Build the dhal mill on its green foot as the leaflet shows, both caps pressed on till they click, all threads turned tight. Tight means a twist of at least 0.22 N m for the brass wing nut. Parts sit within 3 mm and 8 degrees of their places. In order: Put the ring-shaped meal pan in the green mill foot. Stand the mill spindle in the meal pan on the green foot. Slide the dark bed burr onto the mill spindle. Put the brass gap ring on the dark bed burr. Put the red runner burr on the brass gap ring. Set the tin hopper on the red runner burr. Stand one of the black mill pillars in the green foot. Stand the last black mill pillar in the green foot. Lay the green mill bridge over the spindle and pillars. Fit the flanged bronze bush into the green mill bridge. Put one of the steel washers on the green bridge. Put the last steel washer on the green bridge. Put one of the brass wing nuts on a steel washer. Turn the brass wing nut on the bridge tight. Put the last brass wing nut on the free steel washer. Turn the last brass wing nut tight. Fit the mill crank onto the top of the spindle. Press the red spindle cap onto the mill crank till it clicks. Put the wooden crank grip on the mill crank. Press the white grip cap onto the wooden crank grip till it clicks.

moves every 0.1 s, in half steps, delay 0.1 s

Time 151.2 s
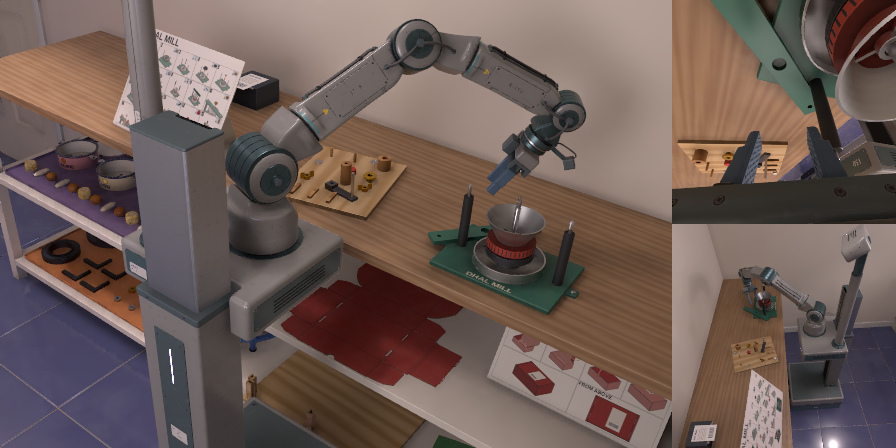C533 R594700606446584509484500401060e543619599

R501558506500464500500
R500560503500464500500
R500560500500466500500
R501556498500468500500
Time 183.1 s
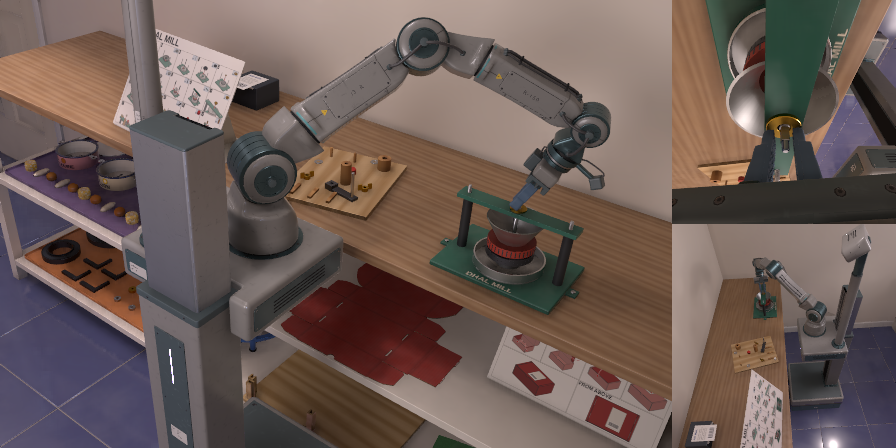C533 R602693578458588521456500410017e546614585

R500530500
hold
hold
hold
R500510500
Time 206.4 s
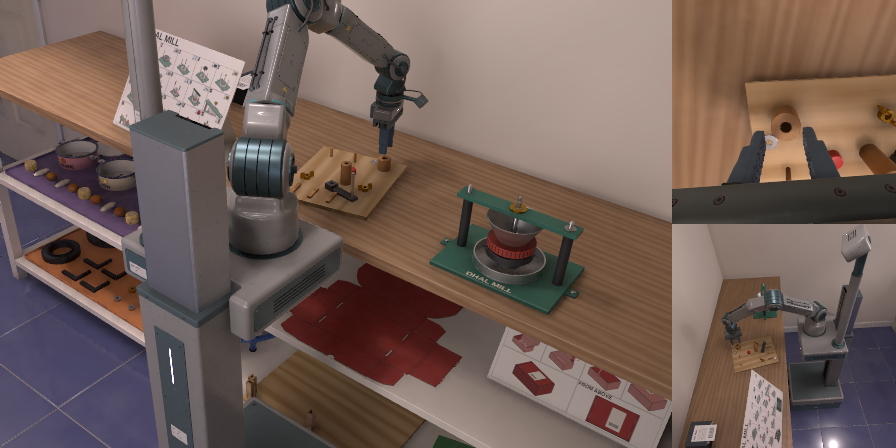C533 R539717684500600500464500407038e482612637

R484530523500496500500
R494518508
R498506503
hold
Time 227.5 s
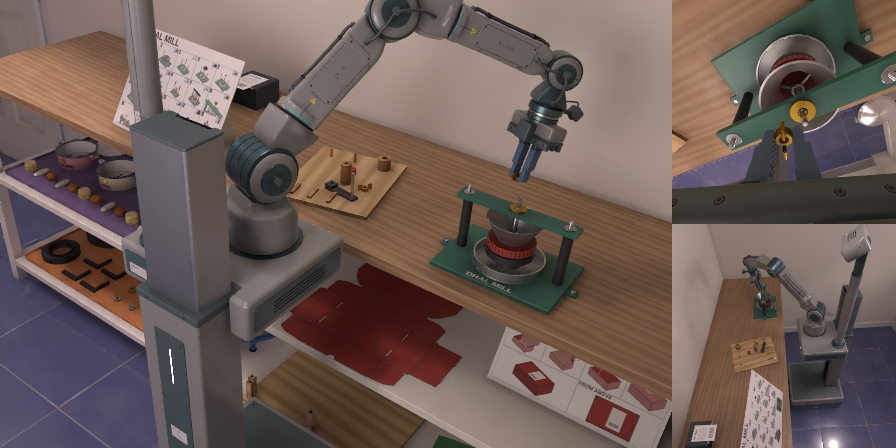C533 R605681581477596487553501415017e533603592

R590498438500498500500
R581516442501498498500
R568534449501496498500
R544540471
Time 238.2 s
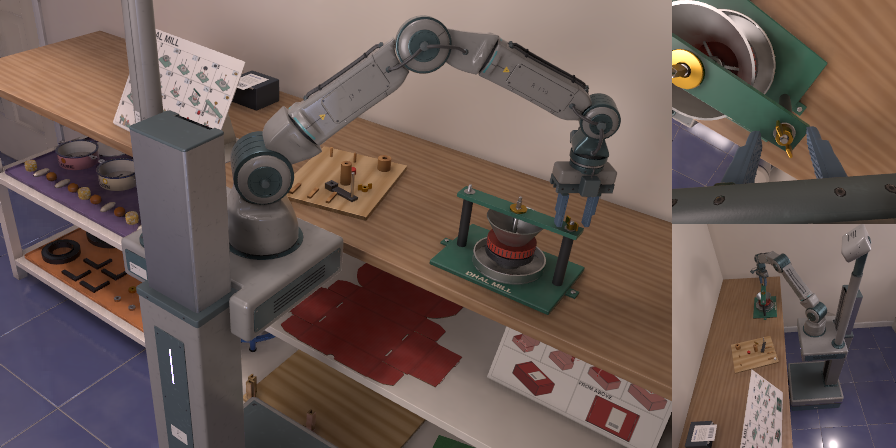C533 R627693559500600499600500507030e544608571

hold
R500500500500506500500
R500500500500542500500
R500500500501580498500
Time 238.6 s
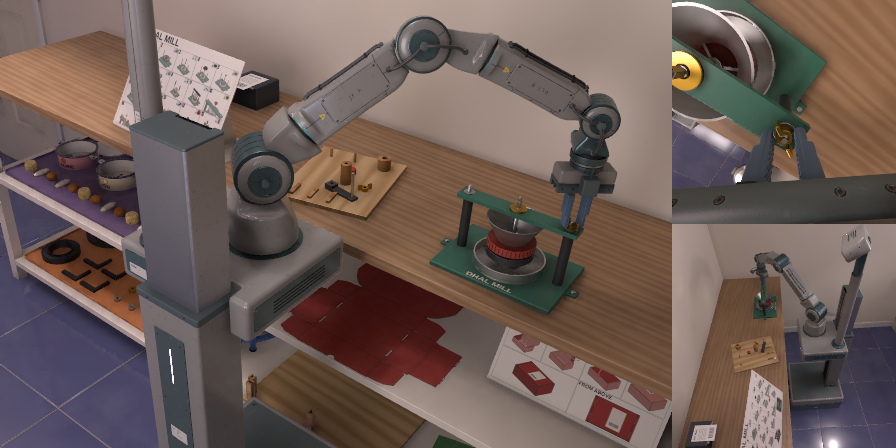C533 R627693559500600500600500502021e544608571

R500500500501598498500
R500500500500602500500
R500500500500602500500
R500500500498602499500
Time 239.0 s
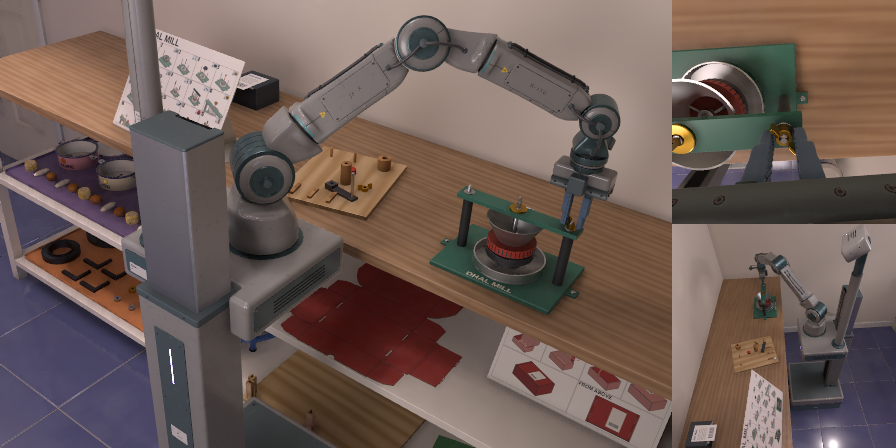C533 R627693559500600500577501436021e545609575

R500500500498602499500e502512532
R500498500500596500500
R500498500500560500500
R500500500500522500500
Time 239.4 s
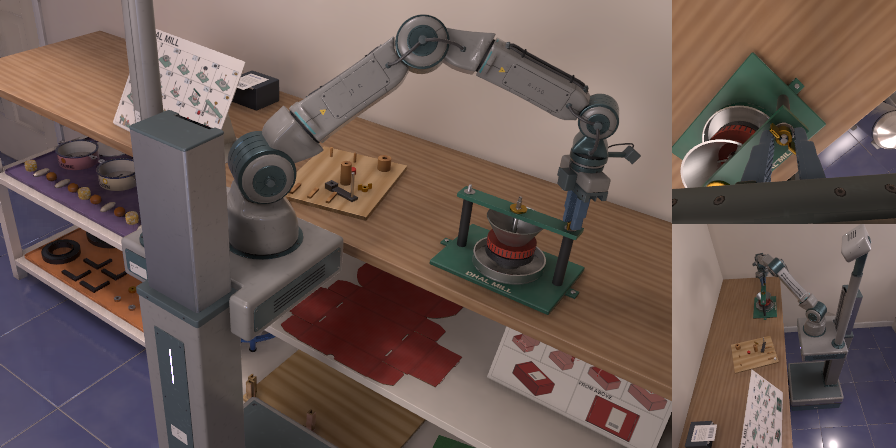C533 R627693559500600500517500401021e545611581

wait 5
R498502499
hold
hold
hold
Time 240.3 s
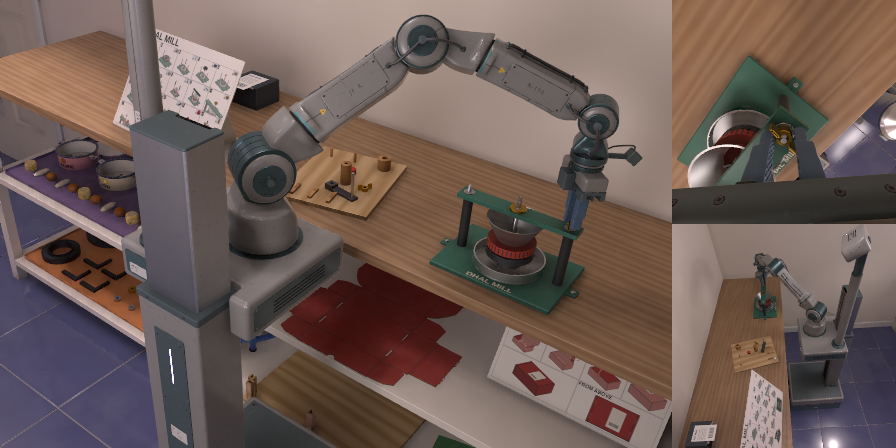C533 R627693559500600500513500401021e545612581

R500500500500546500500
R500500500500586500500
R500500500498566499500
R500500500498526499500
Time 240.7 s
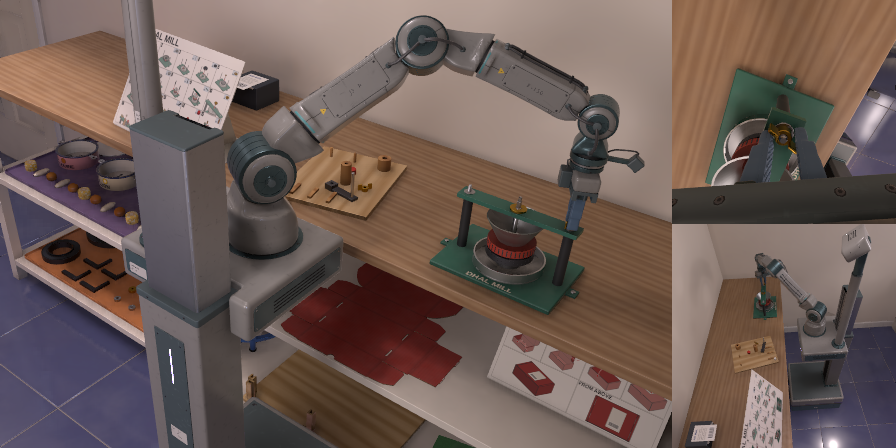C533 R627693559499600500477500403022e545613583

hold
hold
R500500500500468500500
R500500500500440500509
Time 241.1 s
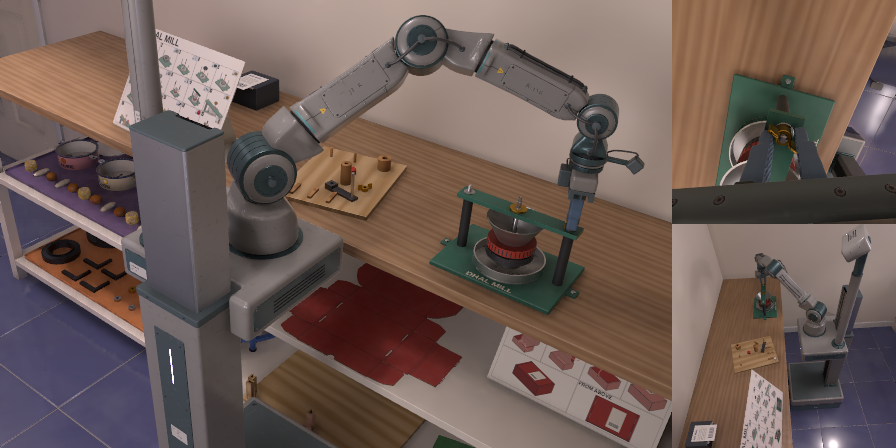C533 R627693559500600500475500403022e545613584

R500500500502456501500
R500500500500484500500
R499500502500498500500
hold
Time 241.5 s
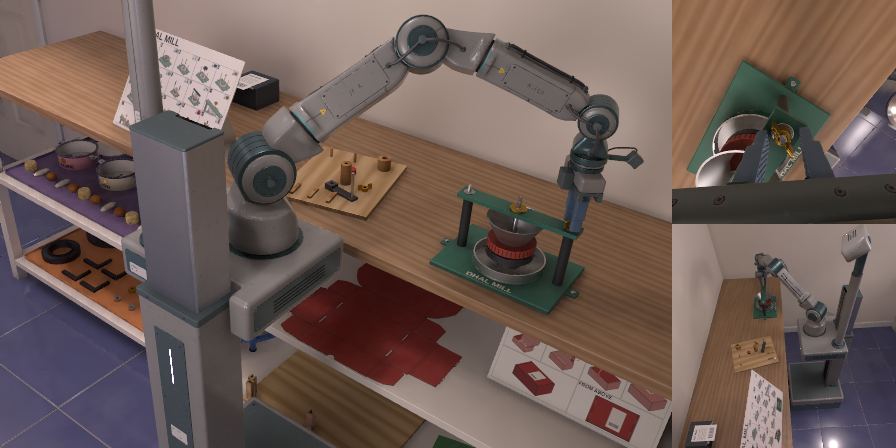C533 R627693559500600500502500400032e545612581

hold
hold
R500478500
R496456505499498502500
R474442523499496504500e475474516
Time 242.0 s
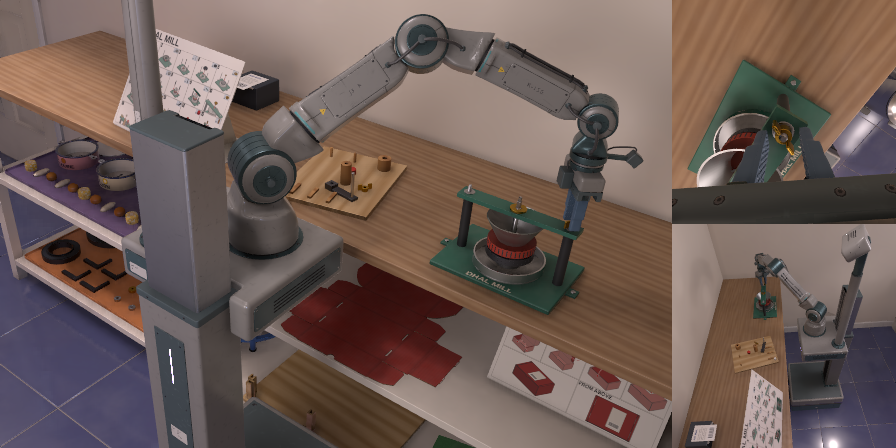C533 R627692559500600500501500400032e545611581

R451444546501494506500e456460529
R432460564499494504500
R422482571498494506500
R418500575498494506500
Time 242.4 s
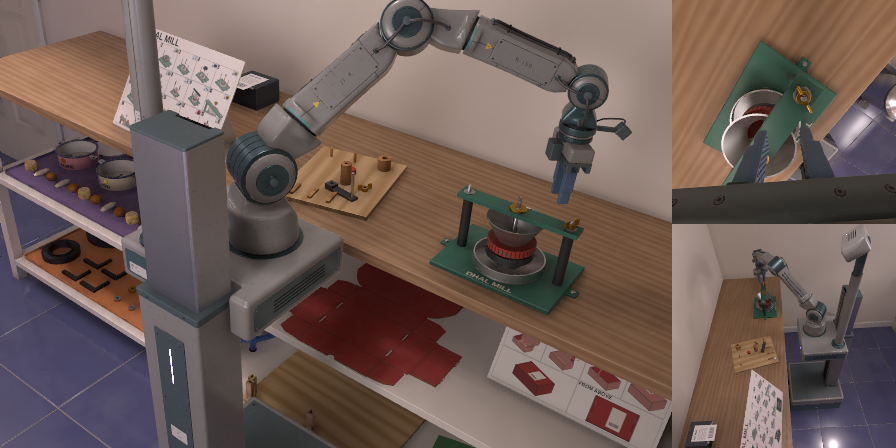C533 R618681568497600500505500400032e536603587

R418508575499494504500
R418510575501494506500
R418510575499496507500
R419510576499496507500
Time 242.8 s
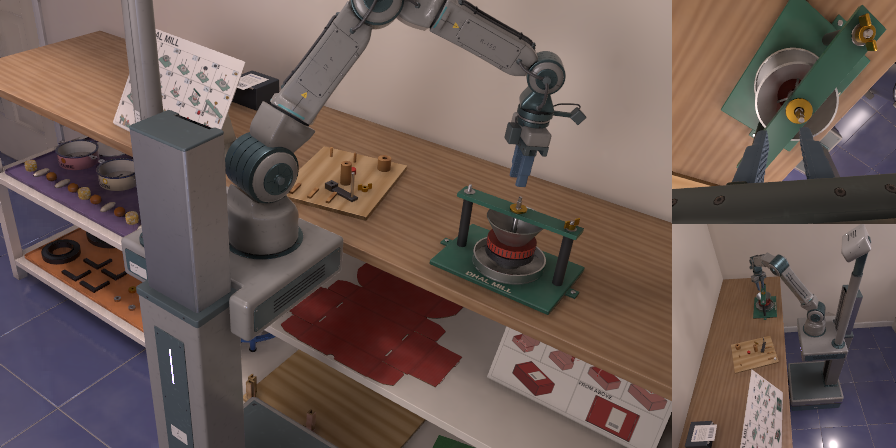C533 R600682584493600499510499400032e521594593

R417510577499494504500
R417510577499494504500e441478517
R418510575501494506500e445484518
R419510576501494506500
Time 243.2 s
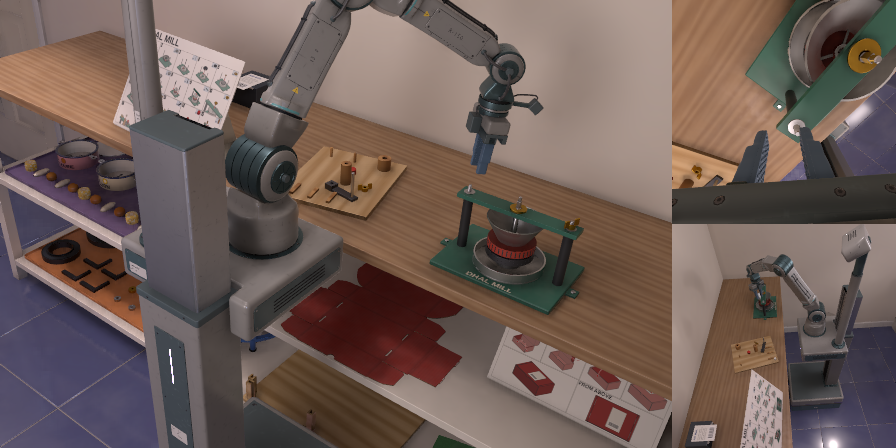C533 R582684600490599498513499401032e509588597

R418510575499494504500
R418510575499494504500
R419510576499496507500
R419510576499496507500
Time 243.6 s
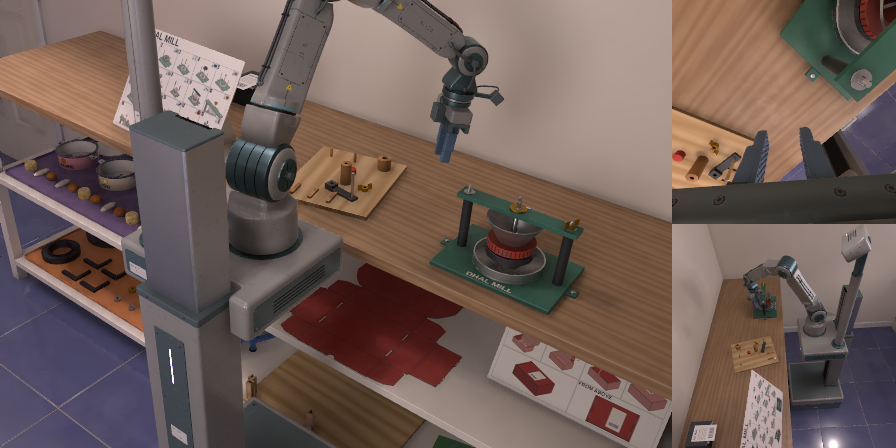C533 R564686616487599497518499402032e498585599

R418510575501494506500
R417510577501494506500
R418514575499494504500
R422526573499494504500
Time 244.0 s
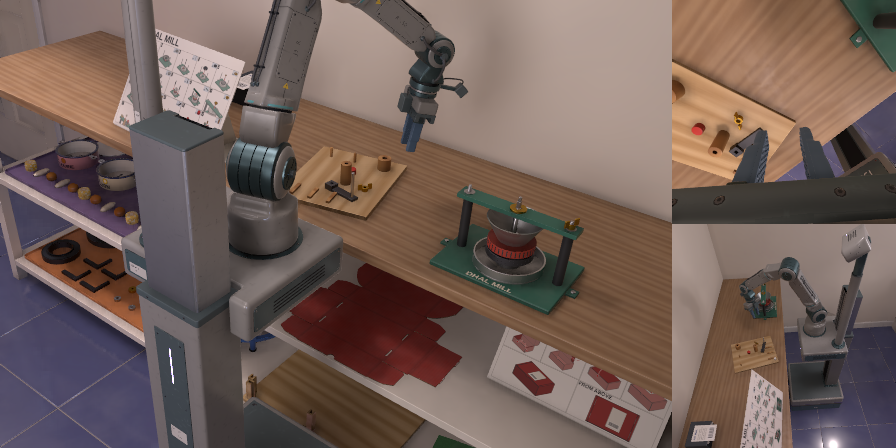C533 R546689633483598496522499402032e491584601

R426540569499494507500
R437562557499494507500e490528551
R451580546501492506500e499536560
R468592528501494506500
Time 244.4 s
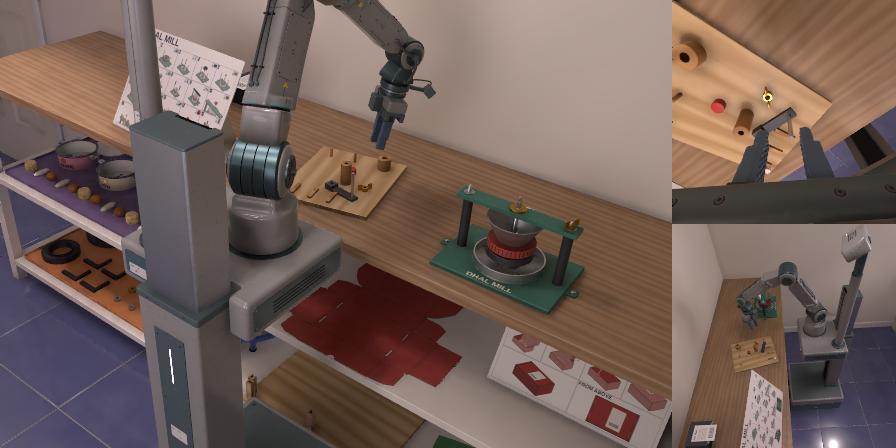C533 R530697647479597493526499403032e487588609

R484590513501496506500
R496572502499496504500
R500548500
R500524500
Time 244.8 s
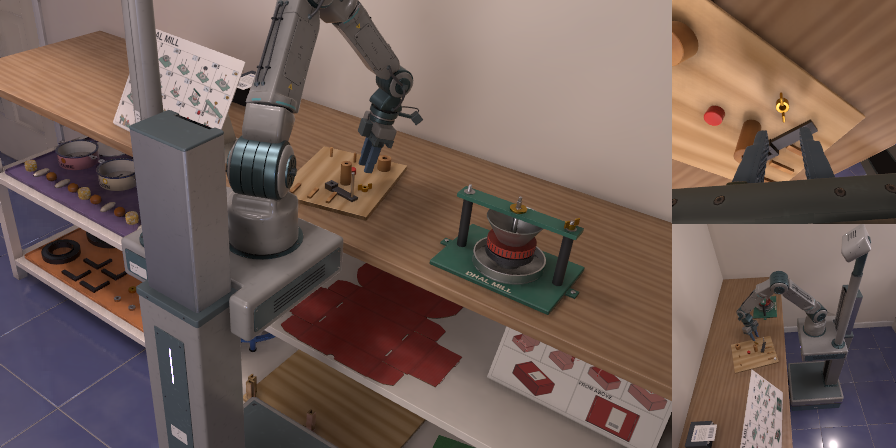C533 R526716651475597492530500405032e490596620

hold
hold
hold
hold
hold
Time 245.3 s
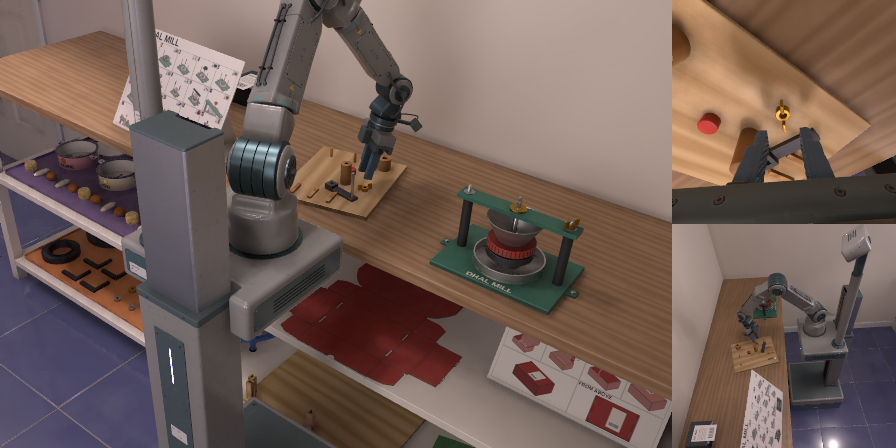C533 R526719651475597492530500405032e491598621

hold
R500498500
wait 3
R500514500500498500500
R500528500502496501500
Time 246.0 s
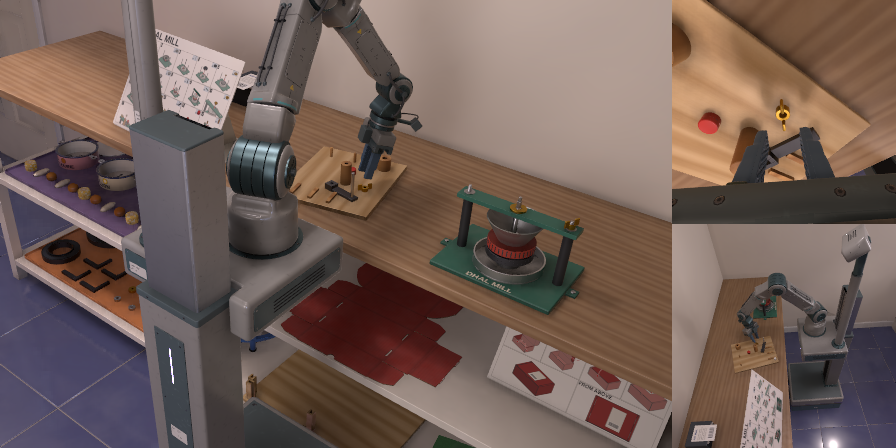C533 R526718651475597492530500405032e491598621

R502536501
R500538500500498500500
R500534500
R500526500
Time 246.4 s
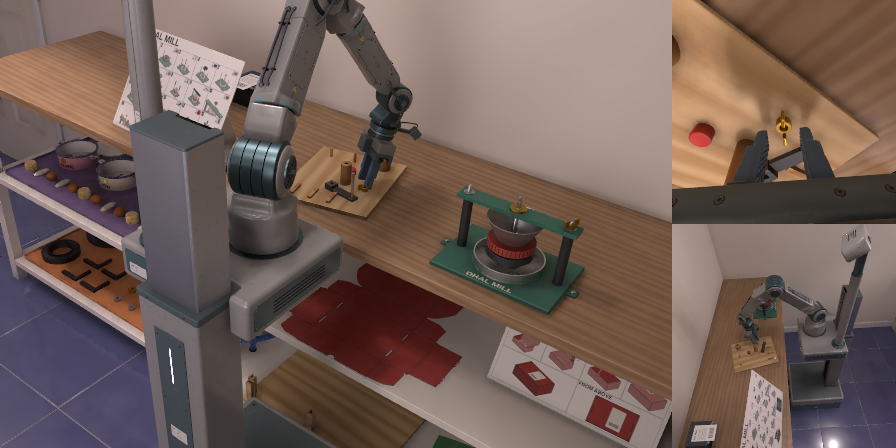C533 R526725651475596492532500405032e494601625

R501514498
hold
hold
R499500502500500500469
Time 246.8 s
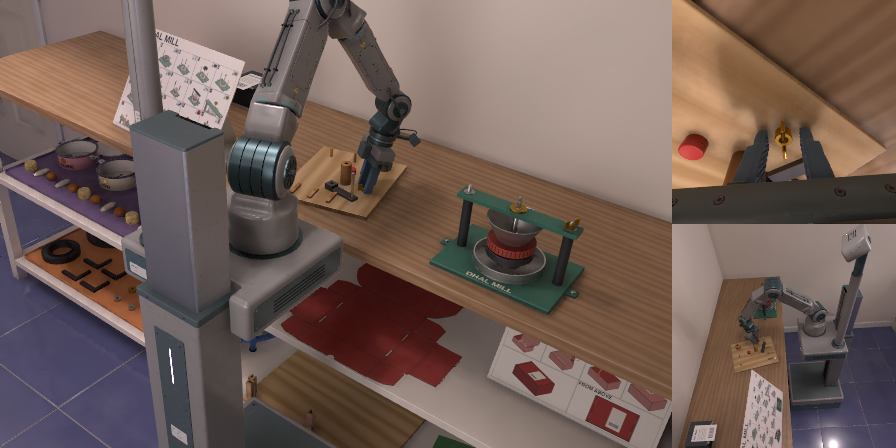C533 R526729651475596492532500405032e495604626

hold
R500500500
hold
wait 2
R502482497
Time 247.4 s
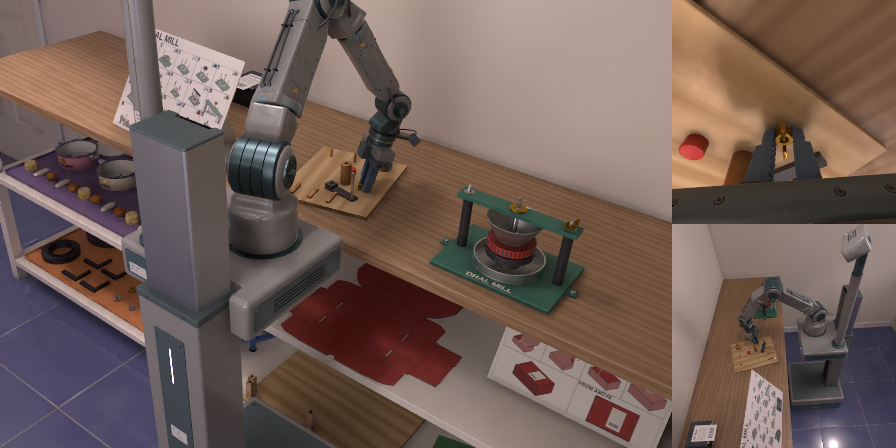C533 R526729651475596492532500405017e495604626

R509462492500502500500
R527448475
R546446457500502500500
R558446446500502500500e511474463
